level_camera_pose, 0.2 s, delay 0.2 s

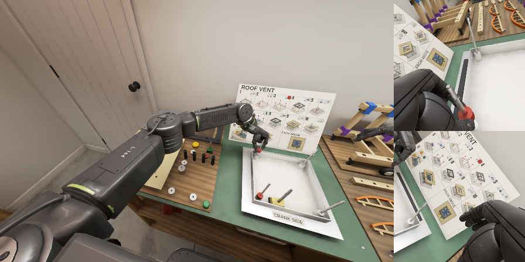R 540 315 251, 0 100 0, -18 0 98, 81, tips 13 -10 103, 18 89 104, 3 90 105, -11 90 102, -24 88 86. L 272 449 371, 6 94 -34, -97 -3 -25, 7, tips 14 -25 104, 14 -51 106, 6 -38 53, -8 -36 47, -18 -35 42. Base. Camera 541, 0 68 73, 100 0 0
R635579313500600500482500598081t500500500i500500500m500500500r500500500l500500500 L568612343506594466403497475007t500500500i500500500m500500500r500500500l500500500 B500500500

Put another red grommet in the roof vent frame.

L568617342507594466403498475000t502488496i501512496r500501501
